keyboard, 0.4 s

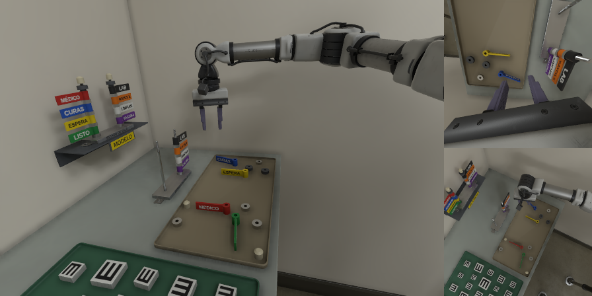R -44 207 703, 0 100 1, -100 0 -7, 42. Camera 381, -2 38 92, 100 5 0

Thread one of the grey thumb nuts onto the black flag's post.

> d86 f64 s8 q15
